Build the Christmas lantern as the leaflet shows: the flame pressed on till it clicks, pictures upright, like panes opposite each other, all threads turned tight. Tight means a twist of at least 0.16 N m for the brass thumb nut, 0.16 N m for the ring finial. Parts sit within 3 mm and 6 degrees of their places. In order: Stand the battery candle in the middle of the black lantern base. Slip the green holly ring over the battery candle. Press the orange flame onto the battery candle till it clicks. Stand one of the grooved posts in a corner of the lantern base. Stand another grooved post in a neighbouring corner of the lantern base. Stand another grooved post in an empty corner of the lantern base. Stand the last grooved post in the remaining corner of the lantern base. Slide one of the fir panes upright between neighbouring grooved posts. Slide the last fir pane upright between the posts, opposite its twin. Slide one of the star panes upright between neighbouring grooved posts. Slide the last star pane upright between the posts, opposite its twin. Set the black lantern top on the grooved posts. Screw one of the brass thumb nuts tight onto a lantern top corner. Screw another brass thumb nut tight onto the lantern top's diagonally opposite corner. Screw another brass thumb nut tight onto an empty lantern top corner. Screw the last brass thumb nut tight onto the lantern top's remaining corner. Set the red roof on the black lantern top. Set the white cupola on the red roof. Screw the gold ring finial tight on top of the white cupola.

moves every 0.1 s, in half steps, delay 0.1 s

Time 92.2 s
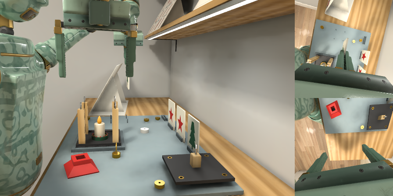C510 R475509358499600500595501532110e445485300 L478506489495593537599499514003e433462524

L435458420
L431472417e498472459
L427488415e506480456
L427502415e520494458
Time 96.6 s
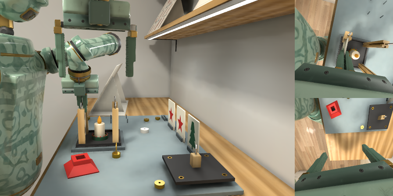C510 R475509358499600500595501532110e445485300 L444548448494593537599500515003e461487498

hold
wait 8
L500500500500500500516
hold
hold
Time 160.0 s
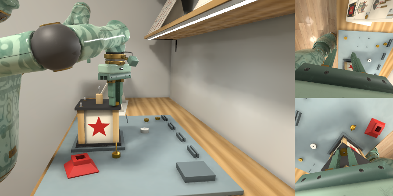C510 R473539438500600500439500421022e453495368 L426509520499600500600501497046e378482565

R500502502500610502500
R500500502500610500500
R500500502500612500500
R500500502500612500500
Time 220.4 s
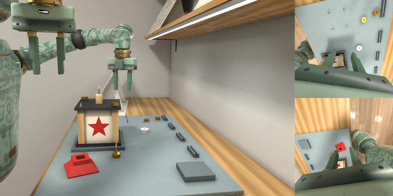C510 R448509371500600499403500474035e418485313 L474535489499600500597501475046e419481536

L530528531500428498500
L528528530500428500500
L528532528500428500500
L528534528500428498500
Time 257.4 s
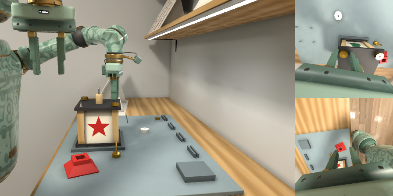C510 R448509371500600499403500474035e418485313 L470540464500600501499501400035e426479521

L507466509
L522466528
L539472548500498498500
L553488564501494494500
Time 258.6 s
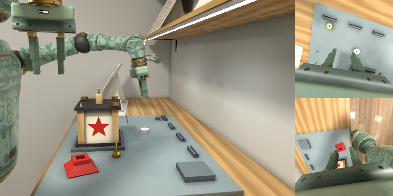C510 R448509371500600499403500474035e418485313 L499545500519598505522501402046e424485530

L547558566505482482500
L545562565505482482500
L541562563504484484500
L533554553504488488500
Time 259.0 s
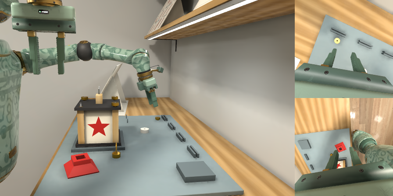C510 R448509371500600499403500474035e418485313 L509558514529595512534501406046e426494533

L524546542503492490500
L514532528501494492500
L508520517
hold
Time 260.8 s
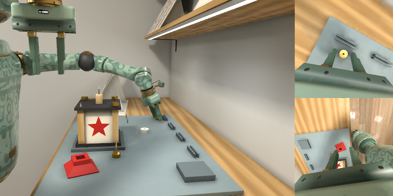C510 R448509371500600499403500474035e418485313 L514575523534593515540500408046e427506533

L500498502500500500460
L498500500500500500472
hold
hold
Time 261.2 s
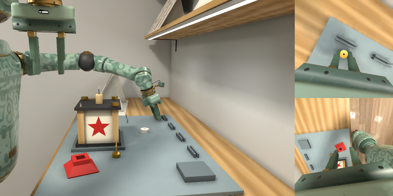C510 R448509371500600499403500474035e418485313 L514575523534593515540500408023e427506533

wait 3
L500484500
L497464495
L483440481
L467424463
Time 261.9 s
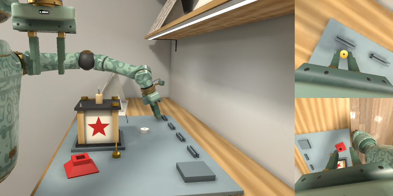C510 R448509371500600499403500474035e418485313 L514572523534593515540500408023e427504534

L450414444
L435416432
L428422425
L425428422
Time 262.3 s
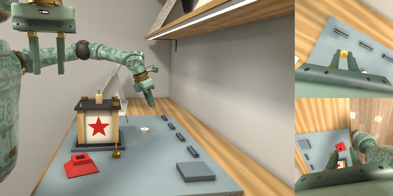C510 R448509371500600499403500474035e418485313 L504554512535593515540500408023e422492538

L423430420500502502500
L421432418500508502500
L421436416500518502500
L420442413500524502500
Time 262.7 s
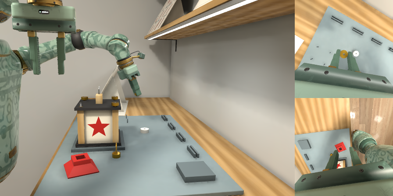C510 R448509371500600499403500474035e418485313 L488539495535593514537500407023e417480537

L418444411500526502500e490466484
L416446409500526502500
L416452409500520502500
L417462407500510502500
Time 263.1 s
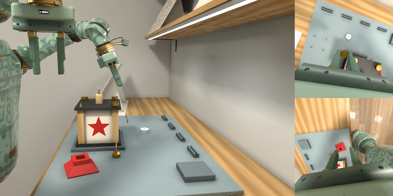C510 R448509371500600499403500474035e418485313 L471527476537593507520500402023e415471534

L420476401
L424494398
L440522398
L456542401
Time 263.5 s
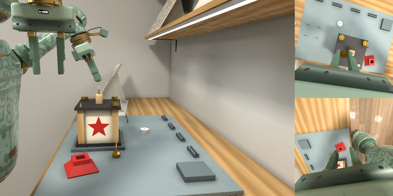C510 R448509371500600499403500474035e418485313 L454522455537593506516500401023e417464522

L470548413
L482542431498502500500
L489528452
L492518471
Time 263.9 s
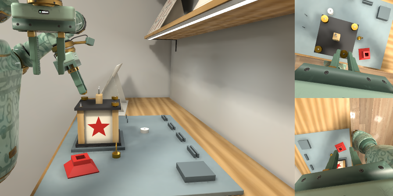C510 R448509371500600499403500474035e418485313 L448531437537593506515501401023e423466505

L496508487
L499502496
hold
hold
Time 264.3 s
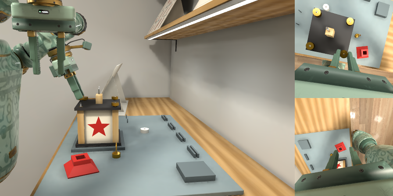C510 R448509371500600499403500474035e418485313 L447533433537593505515500401023e424467501

hold
L500502500
L500506500
L500510500500500502500
L500510500
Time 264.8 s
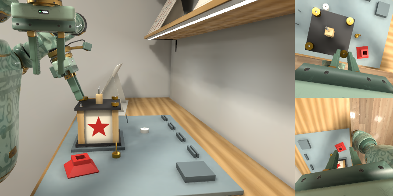C510 R448509371500600499403500474035e418485313 L447534433537593505515500401023e425468501

L500508500
L498508500
L498510500
L500498500
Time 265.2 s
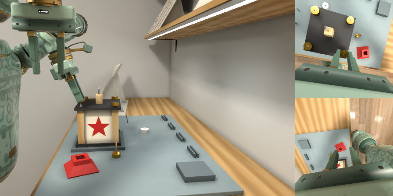C510 R448509371500600499403500474035e418485313 L447536433536593505515500401023e425469501

hold
L500500500
hold
hold
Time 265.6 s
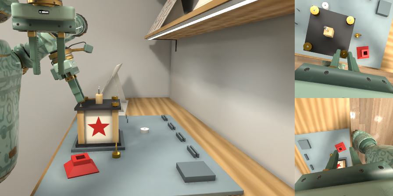C510 R448509371500600499403500474035e418486313 L447536433536593505515500401023e425469501

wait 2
L496500501
hold
L496500501
hold
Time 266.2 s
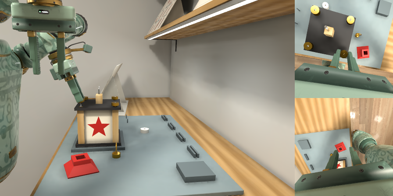C510 R448509371500600499403500474035e418485313 L447536433536593505515500401023e425469501

L498500500
L500502502
hold
L502500502
hold
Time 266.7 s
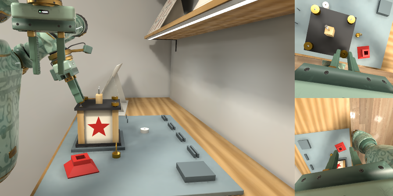C510 R448509371500600499403500474035e418485313 L447536433536593505515500401023e425469501

L498500500
L498502498
hold
hold
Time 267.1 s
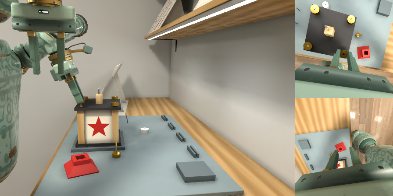C510 R448509371500600499403500474035e418485313 L447536433536593505515500401023e425469501

L498500500
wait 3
L498502500
L496504499
L496506499
L496506499
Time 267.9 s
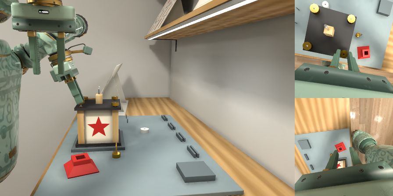C510 R448509371500600499403500474035e418485313 L447537433536593505515500401023e426469501

L496508499
L498508500
hold
hold
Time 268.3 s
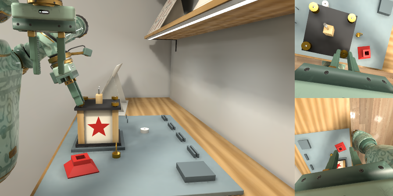C510 R448509371500600499403500474035e418485313 L447538433536593506515500401023e426470500

hold
L500500500500500500500
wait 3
L500500500500500500510
hold
hold
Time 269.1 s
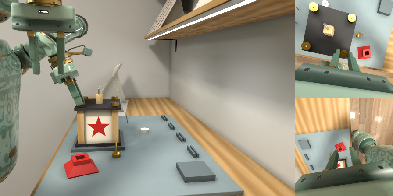C510 R448509371500600499403500474035e418485313 L447538433536593506515500401033e426470500

L498498500
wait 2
L498502500499500504500
L496504499499500510500
L498504500497500520500
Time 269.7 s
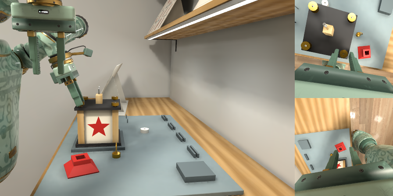C510 R448509371500600499403500474035e418485313 L447539433534594505515500401033e426470501

L498502500496500526500
L498500500496500530500
L498500500496500530500
L498500500496500528500
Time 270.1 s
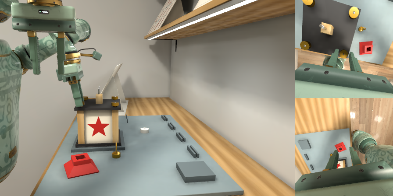C510 R448509371500600499403500474035e418485313 L446539433515599503515500401033e428474502

L498500500497500522500
L498498500498500514500
L500498502499500508500
L500500500499500504500
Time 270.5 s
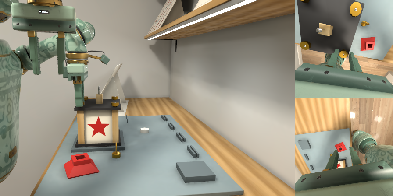C510 R448509371500600499403500474035e418485313 L446539433501600501515500401033e430477503

L498500500
hold
hold
L500500502500510500467
L500500500500524500500
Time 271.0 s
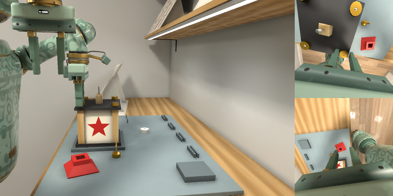C510 R448509371500600499403500474035e418485313 L446539433500600500515500401033e430478503

L500500500500550500500
L498500498500576500500
L498500498498588500500
L498500498498584500500
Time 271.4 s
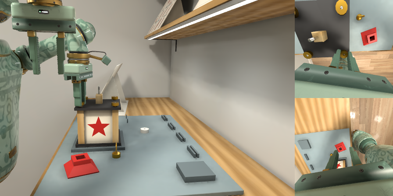C510 R448509371500600499403500474035e418485313 L446539433499600501487500401022e430477503

L498500498500552500500
L498500498500520500500
hold
hold
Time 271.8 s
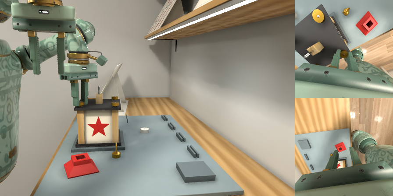C510 R448509371500600499403500474035e418485313 L446539433499600500442500418022e429476503

L498498498500488500511
L498498498500474500500
L498500498500440500500
L500500500500406500500
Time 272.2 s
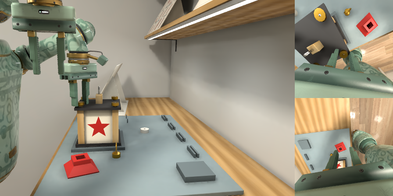C510 R448509371500600499403500474035e418485313 L446539433499600500449500414033e429476503

L500500502500392500500
L500498502500390500500
L498498502500390500500
L498498500500390500500e505514507
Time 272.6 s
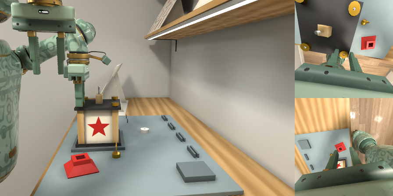C510 R448509371500600499403500474035e418485313 L446539433499600501522501402033e430477503

L500500500500390500500
L500500502500390500500
L498498502500390498500
L496500501500388500500
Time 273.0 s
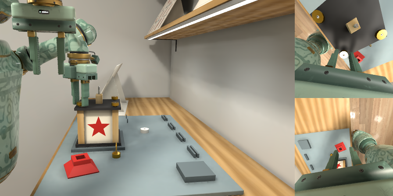C510 R448509371500600499403500474035e418486313 L446539433499600500587501450033e431480504

L498500500500388500500
L500500500500390500500
L498500500500390500500
L498498500500390500500
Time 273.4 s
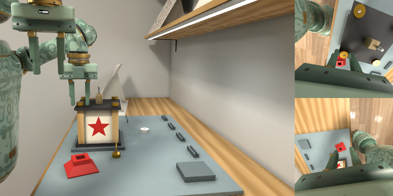C510 R448509371500600499403500474035e418486313 L446539433500600500595500531033e431481504

L498498500500390500500
L498500500500390500500
L498500500500390500500e508516501
L500498500500390500500
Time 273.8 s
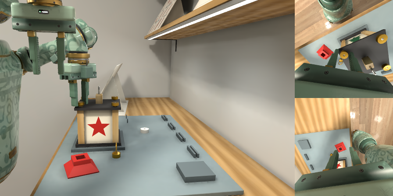C510 R448509371500600499403500474035e418486313 L446539433500600500541500591033e432483504

L500500500500390500500
L498500500500390500500
L498500500502388500500
L498500500502388502500
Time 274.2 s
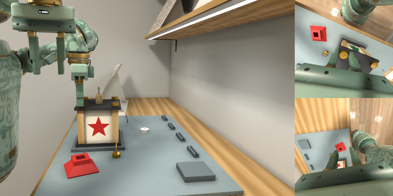C510 R448509371500600499403500474035e418486313 L446539433500600500470500595033e433487504

L500498500500390500500e506522499
L500498500500392500500
L498500500500390500500
L498500500500396500500
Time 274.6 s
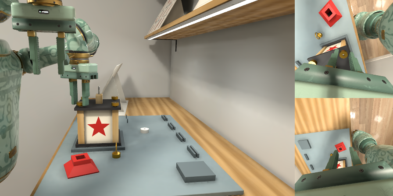C510 R448509371500600499403500474035e418485313 L446539433500600500405500532033e434491504

L498500500500436500500
L498500500500480500467
L498500500500506500500
L498498500500524500500
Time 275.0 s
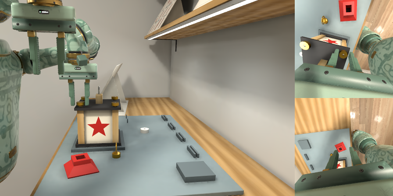C510 R448509371500600499403500474035e418485313 L446539433500600500401500483023e435493504

L496498499500560500500
L496498499500594500500
L496498499500610500500
L496498499500612500500
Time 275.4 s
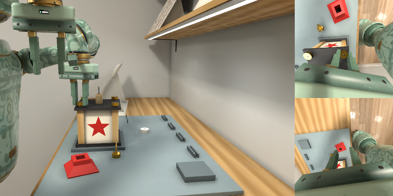C510 R448509371500600499403500474035e418485313 L446539433499600500403499524022e435491504

L496500501500614500500
L496500501500612500500
L496500501500612500500
L498500500498612500500
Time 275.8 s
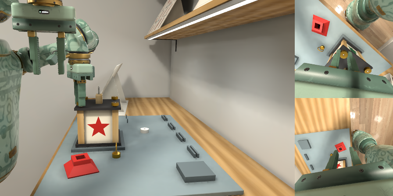C510 R448509371500600499403500474035e418485313 L446539433499600500453499588022e433486504

L498500500498612500500
L498500500498612500500
L498500500498612500500e498494502
L498500500498612500500
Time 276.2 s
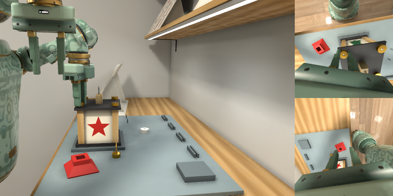C510 R448509371500600499403500474035e418485313 L446539433499600500534500594022e432483504

L498500500498610500500
L498500500498610500500
L498500500498610500500
L498500500500610500500
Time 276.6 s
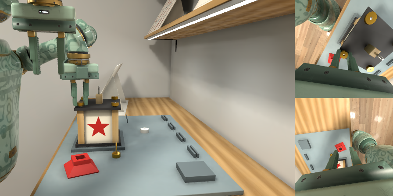C510 R448509371500600499403500474035e418485313 L446539433500600500593500538022e431481504

L498500500500612500500
L498500500500612500500
L498500500500610500500
L498500500500610500500
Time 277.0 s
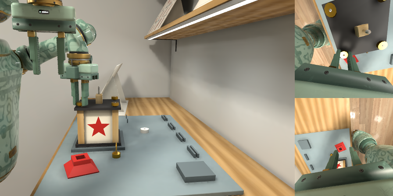C510 R448509371500600499403500474035e418485313 L446539433500600500590500457022e430479503

L498500500500610500500
L498500500500610500500
L498500500500610500500
L498500500500612500500
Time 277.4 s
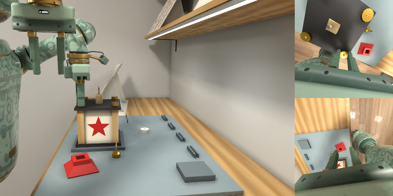C510 R448509371500600499403500474035e418485313 L446539433500600500529500404022e430477503

L498500500500610500500
L498500500500602500500
L498500500500564500500
L498500500500524500500
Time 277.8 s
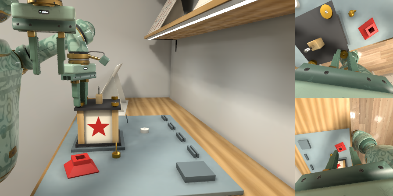C510 R448509371500600499403500474035e418485313 L446539433500600500451500413022e429476503

hold
hold
L498500500500490500511
L498500500500474500500
